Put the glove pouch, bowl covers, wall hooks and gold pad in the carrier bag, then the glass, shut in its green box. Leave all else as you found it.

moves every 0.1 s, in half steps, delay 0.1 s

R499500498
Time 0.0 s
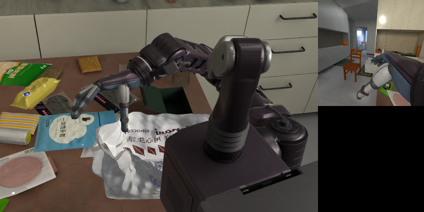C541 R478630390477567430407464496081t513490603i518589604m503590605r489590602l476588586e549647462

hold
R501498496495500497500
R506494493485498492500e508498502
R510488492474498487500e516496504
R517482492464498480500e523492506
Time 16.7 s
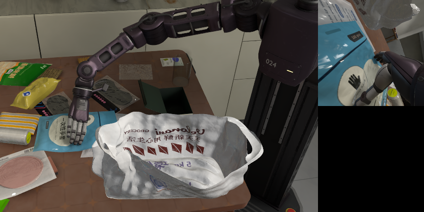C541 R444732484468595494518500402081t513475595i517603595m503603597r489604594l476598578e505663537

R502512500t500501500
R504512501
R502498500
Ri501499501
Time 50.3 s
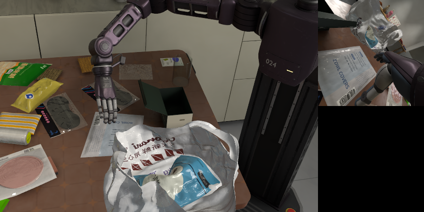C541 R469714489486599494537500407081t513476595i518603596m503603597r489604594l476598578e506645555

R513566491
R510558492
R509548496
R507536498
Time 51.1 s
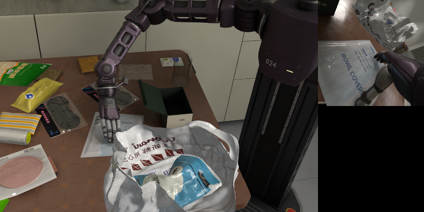C541 R471731487485599494537500407081t513476595i518603596m503603597r489604594l476598578e504651549

R502500500
hold
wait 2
Rt500502502i500495503m501495503r500495504l500495504
Rt500505503
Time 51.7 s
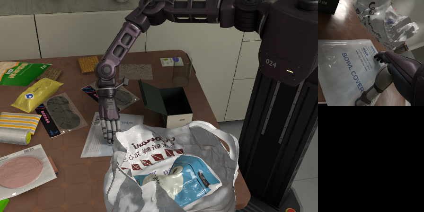C541 R471732487485599494537500407081t513476595i518603596m503603597r489604594l476598578e504651549

Ri500496503m500495503r500494504l500494504
Rt500503502i500497503m500496503r500493504l500492505
Rt500502501i500496503m500496503r500494503
Rt500502502i500494504m500495503r500494503l499495503
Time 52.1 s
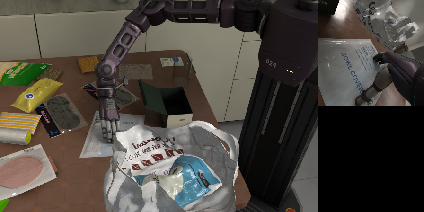C541 R471732487485599494537500407081t513481599i518598600m503597601r489595599l477585587e504651549

Rt500503502i500492504m500495503r500495502l499495503
Rt500504502i500492503m500494502r500495501l500495502
Rt500508504i500492503m500494502r500496501
Ri500495502m500495501r500494500l500496501
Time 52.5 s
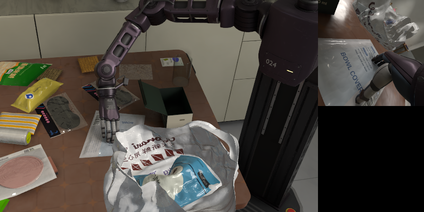C541 R471732487485599494537500407081t512485601i517590604m504591604r489589602l477578590e504651549

Rt500506502m500496500r500494500l500492501
Rt500505502i500497501m500494500r500495500l500492501
Ri500495501m500494501r500494500l500494500
Rt500509502m500494501r500494500l500495500
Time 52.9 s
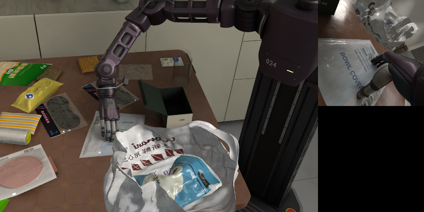C541 R471732487486599494537500407081t512490603i517588605m504585605r490582602l477570592e504651549

Rt500507501i501494500m500495500r500495500l500495500
Rt500507500i501494500r500494500l500494500
Rt500505500i501494500m500495500r500494500l500495500
Rt500507501i500492501m500495500r500495500l500495500
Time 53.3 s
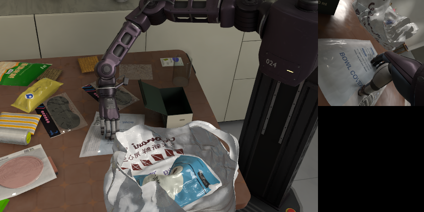C541 R471731487486599494537500407074t512495604i517583605m504581605r490574602l477563592e504651549

Rt500508501i500492501m500495500r500495500l500495500
Ri500492501m500495500r500495500l500495500
Rm500495500r500495500l500495500
Rt501505500i501494500m500495500r500495500l500495500
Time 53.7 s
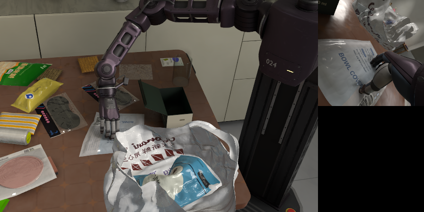C541 R471731487485599494537500407065t512500604i517579605m504576605r490568602l477557592e504651549

Rt501505500i501494500m500495500r500495500l500495500
Rt500505500i501494500m500495500r500495500l500495500
Rt500506500i500493500m500495500r500495500l500495500
Rt500506500m499495500r500495500l500495500
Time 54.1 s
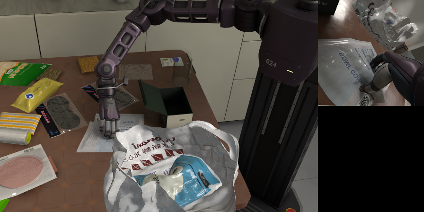C541 R471731487486599494537500407057t512503604i517574605m504571605r490561602l477550592e504651549

Rt501506500i501494500m499495500r500495500l500495500
Rt501506500i501494501m499495500r500495500l500495500
Rt501506500i501494501m500495500r500495500l500495500
Rt500507500m500495500r500495500l500495500
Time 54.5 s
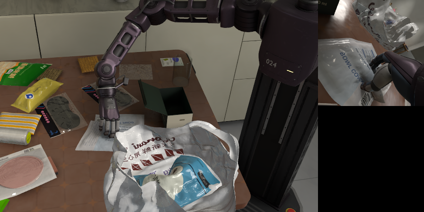C541 R471731487486599494537500407048t512508604i517569605m504567606r490555602l477544592e504651549

Rt500507500i501495500m500494500r500495500
Rt500507500m500494499r500495500
Rt500507500i500500499m500494499r500495500
Rt500507500i500501500m500494500r500495500
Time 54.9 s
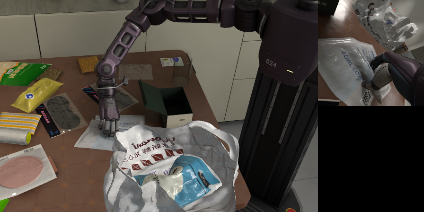C541 R471731487486599494537500407038t512513604i518566605m504562606r490549602l477540592e504651549

Rt500507500r500495500
Rt501507500m499494500r500495500
Rt501507500m499493499r500495500
Rt501507500m500492499r500495500
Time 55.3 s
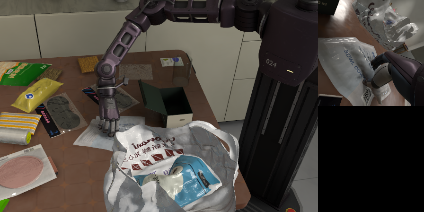C541 R471731487485599494537500407031t512519605i517567605m503559607r490543602l477540592e504651549

Rt500508500m500494499
Rt500508500m500497499
Rt500508499
Rt501509499
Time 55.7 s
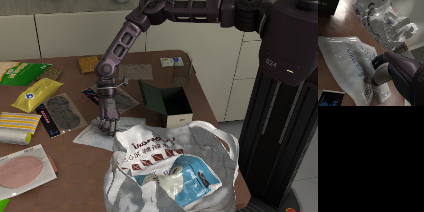C541 R471731487485599494537500407024t512525605i517566605m503557607r490539602l477540592e504651549

Rt501508499
Rt501507500
Rt500507500
Rt500507500
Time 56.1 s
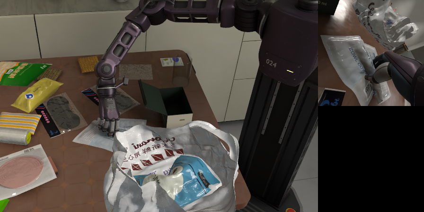C541 R471731487485599494537500407018t512532605i517567605m503558607r490539602l477540592e504651549

Rt501508499
Rt502512496i500495500m500494498r500516500l499510501
Rt503521491i500488498m501490496r500514500l500514500
Rt504527487i500484497m501488496
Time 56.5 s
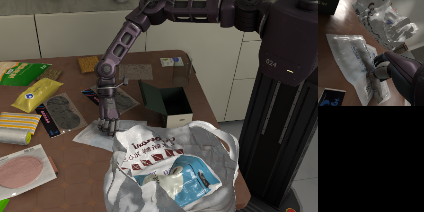C541 R471731487485599494537500407006t512541604i517564605m503556606r489547603l476545592e504651549

Rt503521489r500502500
Rt502519490m500489496
hold
Rl500499500
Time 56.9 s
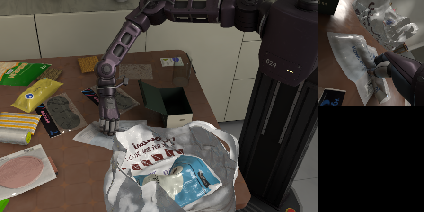C541 R471731487485599494537500407000t513546602i517560605m503556606r489552602l477553592e504651549

hold
Rm501488496
hold
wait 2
Rt502520489r500499500
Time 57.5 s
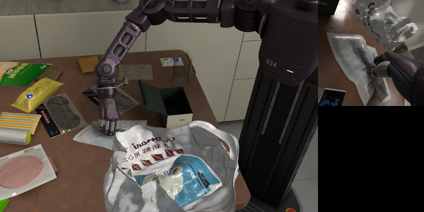C541 R471731487485599494537500407000t513546603i517559605m503555606r489552602l477553592e504651549

hold
hold
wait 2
R502504499
Ri500490498
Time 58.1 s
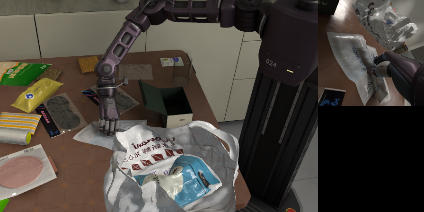C541 R471731487485599494537500407000t514546603i517559605m503554606r489551602l477553592e504651549

hold
hold
Rm501489496
hold
